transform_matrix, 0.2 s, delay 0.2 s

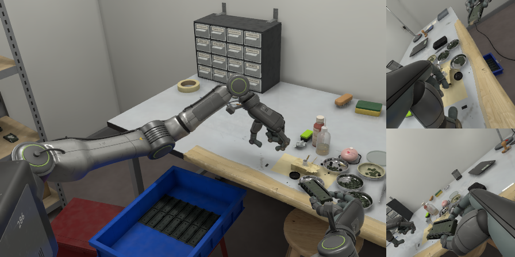R 850 190 117, -24 93 -29, 97 25 0, 21, tips 18 29 148, 18 83 149, 8 54 75, -12 51 67, -26 49 60. L 782 513 70, 0 0 -100, -85 53 0, 29, tips 19 -23 128, 19 -88 130, 8 -52 88, -12 -48 78, -25 -47 70. Camera 500 -600 837, 3 86 -51, 99 -8 -8
right matrix: -0.071 0.967 -0.243 0.850 0.279 0.253 0.926 0.190 0.958 -0.002 -0.288 0.117; gripper: 0.021; thumb: 0.018 0.029 0.148; index: 0.018 0.083 0.149; middle: 0.008 0.054 0.075; ring: -0.012 0.051 0.067; little: -0.026 0.049 0.060
left matrix: -0.534 -0.846 0.004 0.782 -0.846 0.534 0.002 0.513 -0.004 -0.002 -1.000 0.070; gripper: 0.029; thumb: 0.019 -0.023 0.128; index: 0.019 -0.088 0.130; middle: 0.008 -0.052 0.088; ring: -0.012 -0.048 0.078; little: -0.025 -0.047 0.070

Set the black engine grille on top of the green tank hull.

right matrix: -0.071 0.967 -0.243 0.850 0.278 0.254 0.926 0.190 0.958 -0.002 -0.287 0.117; gripper: 0.006; thumb: 0.019 0.050 0.142; index: 0.021 0.061 0.143; middle: 0.008 0.053 0.075; ring: -0.012 0.052 0.067
left matrix: -0.599 -0.801 0.003 0.781 -0.801 0.599 0.001 0.520 -0.002 -0.002 -1.000 0.042; thumb: 0.019 -0.024 0.128; little: -0.025 -0.046 0.071
